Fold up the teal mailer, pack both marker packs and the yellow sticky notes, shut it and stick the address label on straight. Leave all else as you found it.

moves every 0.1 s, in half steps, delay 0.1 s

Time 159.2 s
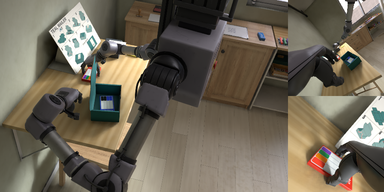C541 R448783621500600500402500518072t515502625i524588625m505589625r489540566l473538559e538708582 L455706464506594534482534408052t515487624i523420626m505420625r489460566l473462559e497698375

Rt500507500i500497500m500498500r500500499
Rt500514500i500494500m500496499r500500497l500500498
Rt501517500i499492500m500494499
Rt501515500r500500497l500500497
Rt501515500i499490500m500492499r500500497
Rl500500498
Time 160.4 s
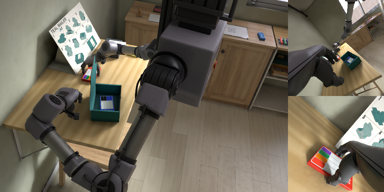C541 R448783621500600500402500518069t515503624i524587625m505587625r488541558l473538553e538708582 L455706464506594534482534408052t515487624i523420626m505420625r489460566l473462559e497698375

hold
Rt502516500r500501499l500501499
hold
hold
R498488499
R498472499
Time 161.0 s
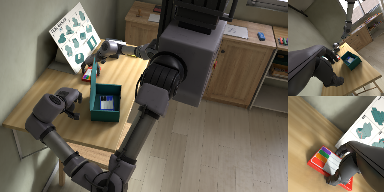C541 R448782621500600500402500518069t515503624i524587625m505587625r488542556l472540551e538707582 L455706464506594534482534408052t515487624i523420626m505420625r489460566l473462559e497698375

R500452500
R504434506
R522430527500498500500
R543436546498492499500
R560440528498484499500
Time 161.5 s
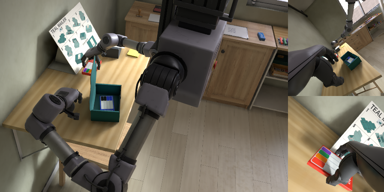C541 R450769623500600501402500518069t516503624i524587625m505587625r488542556l472540551e545708586 L455706464506594534482534408052t515487624i523420626m505420625r489460566l473462559e497698375

R568444495498476499500
R568454461499470497500
R563462438501468498500
R556470422500470500500
R551478414498474499500
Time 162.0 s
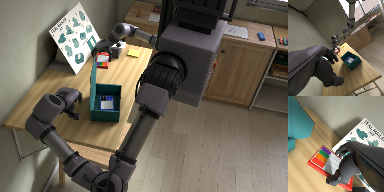C541 R467755619500600501400501495069t516503624i524587625m505587625r488542556l472540551e564707593 L455706464506594534482534408052t515487624i523420626m505420625r489460566l473462559e497698375

R543484411496478499500
R541488406496482499500
R539492406498486499500
R534494408498490499500
R531496405498494499500
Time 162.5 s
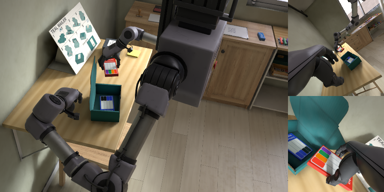C541 R479750595501600501403501477069t516503624i524587625m505587625r488542556l472540551e580708590 L455706464506594534482534408052t515487624i523420626m505420625r489460566l473462559e497698375

R529496402
R524498405
R520502403498504499500
R516506399498508499500
R506510407497510501500
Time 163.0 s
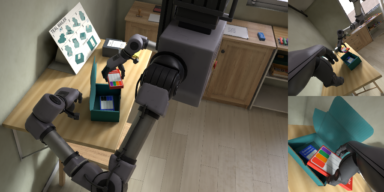C541 R487750569501600501403501475069t516503624i524587625m505587625r488542556l472540551e588715578 L455706464506594534482534408052t515487624i523420626m505420625r489460566l473462559e497698375

R480518427497510501500
R459524455500510500500
R465516479500506500500
hold
hold
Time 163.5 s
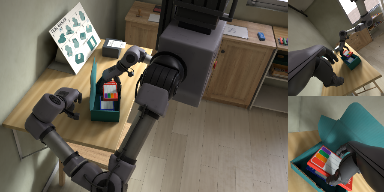C541 R482755552500600500401500484069t516503624i524587625m505587625r488542556l472540551e583725554 L455706463506594534482534408052t515487624i523420626m505420625r489460566l473462559e497698375

hold
R495534502
R492568505t500516500r500501500l500501499
R493580502
R497580501
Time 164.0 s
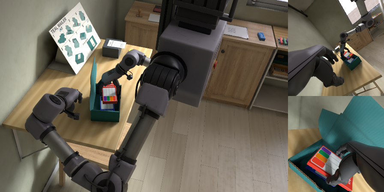C541 R481762553500600500401500484069t515503624i524587625m505587625r488542556l472540551e583725552 L455706464506594534482534408052t515487624i523420626m505420625r489460566l473462559e497698375

R500566500
R500548500t501512500i500494500m500495500
R500526500t500504500i500498500m500498500
Rt500499500i500501500m500501500
hold
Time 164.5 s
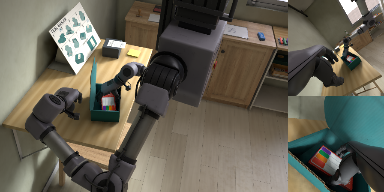C541 R480777553500600500401500483070t515503624i524587625m505587625r488543556l472541551e583726548 L455706464506594534482534408052t515487624i523420626m505420625r489460566l473462559e497698375

Ri500501500m500501500
Rt501500500i500501500m500501500
Rt500498500i500503500m500503500
Rt500493500i501508500m500508500r500499503l500499503
Rm500508500r500499505l501498505
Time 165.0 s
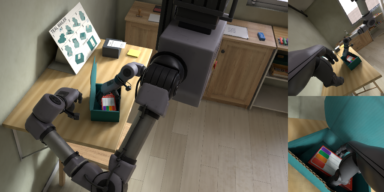C541 R480777553500600500401500484076t515500624i524590625m505590625r488543556l472541551e583726548 L455706464506594534482534408052t515487624i523420626m505420625r489460566l473462559e497698375

Rt500497500r500499505l501497505
Rt500501500r500499505l500498505
Rr500499504l500499504
Rr500498504
hold
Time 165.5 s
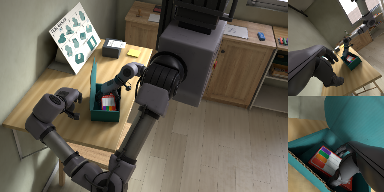C541 R480777553500600500401500484086t515496624i525597625m505597625r489541564l473537558e583726548 L455706464506594534482534408052t515487624i523420626m505420625r489460566l473462559e497698375

hold
R500486500
R500468500
R502450501
R504436501
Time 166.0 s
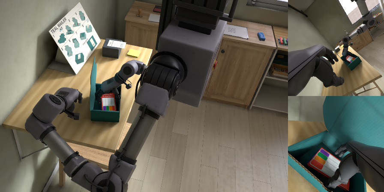C541 R480772553500600500401500484086t515496624i525597625m505597625r489540566l473537559e583726549 L455706464506594534482534408052t515487624i523420626m505420625r489460566l473462559e497698375

R506428502
R508430507500498500500
R524450534499484491500
R540472566498468482500
R546486585496464482500
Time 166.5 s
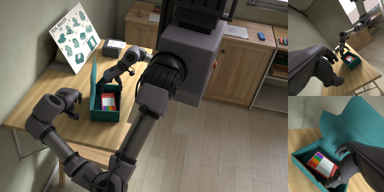C541 R485756557504600500403504476086t515496624i525597625m505597625r489540566l473537559e584723560 L455706464506594534482534408052t515487624i523420626m505420625r489460566l473462559e497698375

R551492589494464483500t500499500i500502500m500501500
R551496589492466486500t500496500i500504500m500504500
R550498591493470489500
R551502587493474491500
R553504588492476493500
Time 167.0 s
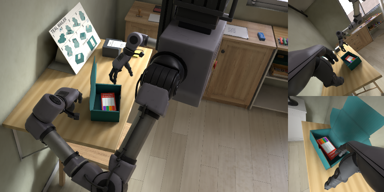C541 R499754581517599498417513446094t514492624i525601625m505601625r489540566l473537559e587709587 L455706464506594534482534408052t515487624i523420626m505420625r489460566l473462559e497698375

R553504588492480497500
R554504586492484499500
R555506588493486502500
R553506588496488505500
R555508584499490508500
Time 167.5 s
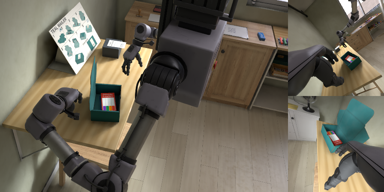C541 R513755605518598494427509432094t515492624i525601625m505601625r489540566l473537559e592696599 L455706464506594534482535408052t515487624i523420626m505420625r489460566l473462559e497698375

R556510584500492511500
R556512586503496514500
R553518583505498515500
R552530579509498516500
R545536570511500517500
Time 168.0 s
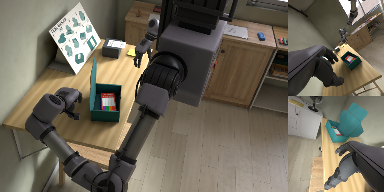C541 R528759628506600496430501429094t515492624i525601625m505601625r489540566l473537559e597686604 L455706464506594534482534408052t515487624i523420626m505420625r489460566l473462559e497698375

R527524537507500509500
R509510512
hold
hold
R499500497
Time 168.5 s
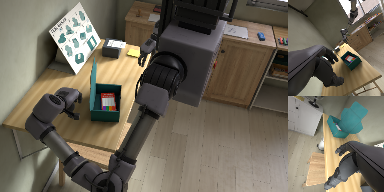C541 R533763636500600500430500429094t515492624i525601625m505601625r489540566l473537559e598686604 L455706464506594534482534408052t515487624i523420626m505420625r489460566l473462559e497698375

hold
B499498501
B496492506
B493483513
B489474520
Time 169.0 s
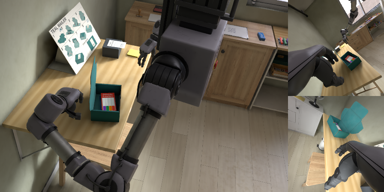C541 R532763637500600500431500428094t515492624i525601625m505601625r489540566l473537559e598686605 L457705464506594534483534408052t515487624i523420626m505420625r489460566l473462559e499698376

B486466525
B483459531
B480452536
B478447540
B477443543
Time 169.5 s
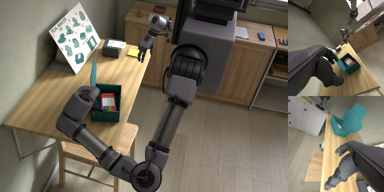C541 R531763650500600500439500420094t515492624i525601625m505601625r489540566l473537559e599686624 L475706470502594534494534406052t515487624i523420626m505420625r489460566l473462559e524698386

B475439547
B475437548
B475437548
B475436548
B475439546
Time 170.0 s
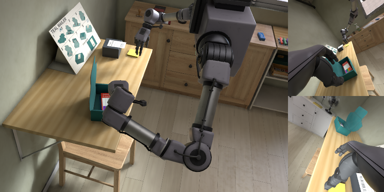C541 R524763670500600500455500411094t515492624i525601625m505601625r489540566l473537559e597686657 L502706483496594534511534407052t515487624i523420626m505420625r489460566l473462559e565698408

B476442544
B478447541
B480450538
B483458532
B485465527
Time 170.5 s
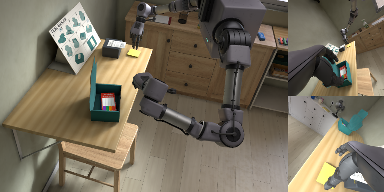C541 R516763687500600500469500405094t515492624i525601625m505601625r489540566l473537559e589686686 L524706499490594533525534410052t515487624i523420626m505420625r489460566l473462559e598698436

B488473521
B492481515
B496489508
hold
hold
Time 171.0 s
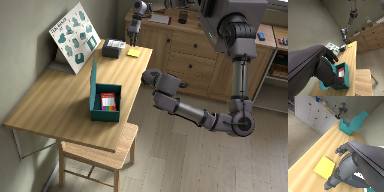C541 R512763693500600500475500403094t515492624i525601625m505601625r489540566l473537559e584686698 L531706506488594532531534411052t515487624i523420626m505420625r489460566l473462559e611698449

hold
hold
hold
R514528484500502500500
R523556472
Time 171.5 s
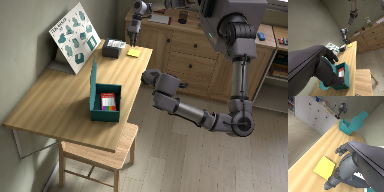C541 R512764693500600500475500403094t515492624i525601625m505601625r489540566l473537559e584686698 L531706506489594532531534411052t515487624i523420626m505420625r489460566l473462559e611698449

R515570476500502500500
R495572490
R489558496
R492540499
R497520501
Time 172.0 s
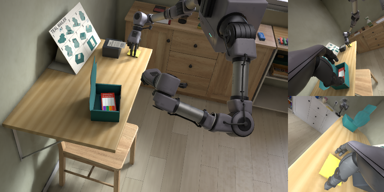C541 R514781688500600500473500404094t515492624i525601625m505601625r489540566l473537559e583698690 L531706505489594532531534411052t515487624i523420626m505420625r489460566l473462559e611698449

R497506501
hold
Rt500502500i500498500m500498500
Rt500505500i499494500m500495500
Rm500495500
Rt500505500i500495500m500495500
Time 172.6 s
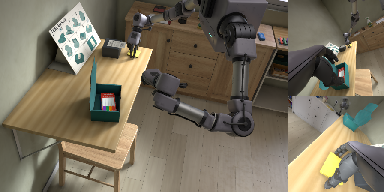C541 R513783689500600500473500404089t515495624i525598625m505599625r489540566l473537559e581699688 L531706506489594532531534411052t515487624i523420626m505420625r489460566l473462559e611698449

Rt500505500i500495500m500495500
Rt500505500i500495500m500495500
Rt500505500i500495500m500495500
Rt500505500i499495500m500495500
Rt500499500i500499500m500495500
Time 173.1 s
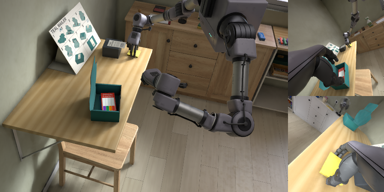C541 R513783689500600500473500404075t515502624i524590625m505591625r489540566l473537559e581699688 L531706506489594532531534411052t515487624i523420626m505420625r489460566l473462559e611698449

Rt500504500i500498500m500499500
Rt501511501i500496501m500497500r500501498l500501499
Rt501517501i499493501m500495500r500500497l500500497
Rt501516500i499492500m500493499r500500497
Rr500500497l500500498
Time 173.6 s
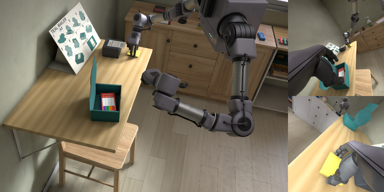C541 R513783689500600500473500404072t515503625i524590626m505590625r489540563l473538557e581699688 L531706506489594532531534411052t515487624i523420626m505420625r489460566l473462559e611698449

Rr500500497l500500498
Rr500500497l500500498
Rr500501497l500500498
hold
Rm500494500r500501498l500501498
R501500498
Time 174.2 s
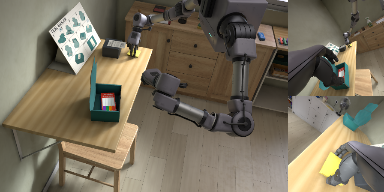C541 R513783689500600500473500404072t515503624i524589625m505589625r488541558l473538554e581699688 L531706506489594532531534411052t515487624i523420626m505420625r489460566l473462559e611698449

Rr500501498l500501498
hold
hold
R503488499r500501499l500501499
R505474498
R511452500
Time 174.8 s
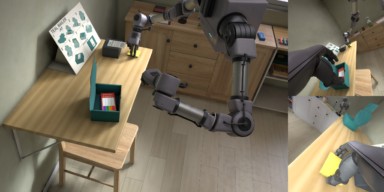C541 R514782688500600500473500404072t515503624i524589625m505590625r488542556l472539551e582699689 L531706505489594532531534411052t515487624i523420626m505420625r489460566l473462559e611698449

R511432493
R501426473497498497500
R489430447496498494500
R481442425494498493500
R479456411494498493500
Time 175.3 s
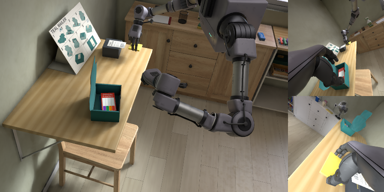C541 R514765682502600499474500403072t515503624i524589625m505590625r488543555l472540551e588688698 L531706506489594532531534411052t515487624i523420626m505420625r489460566l473462559e611698449

R477470406494496493500
R474474403493496495500
R473478405495496496500
R476480404495496496500
R476484404497498497500
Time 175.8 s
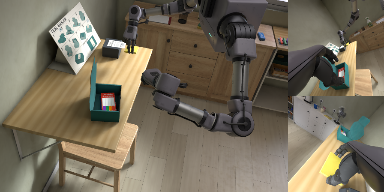C541 R508756657507600495477497403072t515503624i524589625m505590625r488543555l472540551e583695692 L531706506489594532531534411052t515487624i523420626m505420625r489460566l473462559e611698449

R474486401497498497500
R474488401499496497500
R474488401499496497500
R476490402
R476490402500498500500
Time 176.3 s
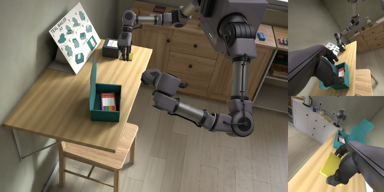C541 R501753630510599494480496402072t515503624i524589625m505590625r488543555l472540551e574709675 L531706506489594532531534411052t515487624i523420626m505420625r489460566l473462559e611698449

R475492399
R474494401501498503500
R475494399
R476496402501500503500
R477498404502500505500
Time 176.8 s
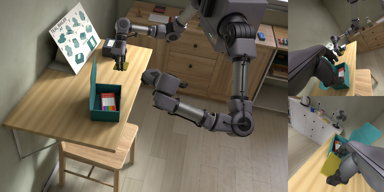C541 R494751602510599495482497402072t515503624i524589625m505590625r488543555l472540551e565719651 L531706506489594532531534411052t515487624i523420626m505420625r489460566l473462559e611698449

R476498402502502505500
R476498397502502505500
R475500399502502505500
R476504402504504506500
R478506403504506508500
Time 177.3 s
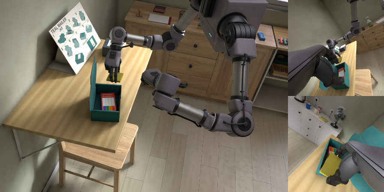C541 R488751575506600498481499402072t515503624i524589625m505590625r488543555l472540551e559721626 L531706506489594532531534411052t515487624i523420626m505420625r489460566l473462559e611698449

R478514403502506507500
R479520411502504507500
R487512448
R496504482
R499502502499502502500
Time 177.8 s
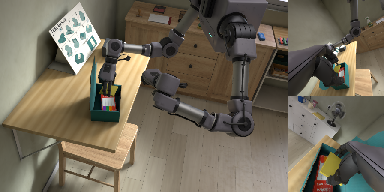C541 R482754553501600500477500403072t515503624i524589625m505590625r488543555l472540551e556717607 L531706505489594532531534411052t515487624i523420626m505420625r489460566l473462559e611698449

hold
R502504501
R500524500
R499548497
R499564497
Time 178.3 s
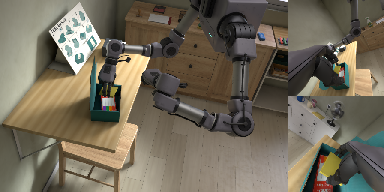C541 R482757552500600500476500403072t515503624i524589625m505590625r488543555l472540551e557718607 L531706506489594532531534411052t515487624i523420626m505420625r489460566l473462559e611698449

R499568497
R500558500
R500540500t500511500i500494500m500495499
R500522500t500504500i500498500m500498500
Rt500499500i500501500m500501500
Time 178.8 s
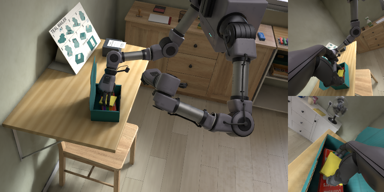C541 R482772552501600500476500403072t515503624i524589625m505590625r488543555l472540551e556718608 L531706506489594532531534411052t515487624i523420626m505420625r489460566l473462559e611698449

hold
Ri500501500m500501500
Rt500499500i500501500m500501500
Rt500497500i500503500m500503500
Rt500494500i501506500m500506500r500499503l500499502
Rt501496500r500499505l500499504
Rr500499506l500499504
Rr500499506l500499505
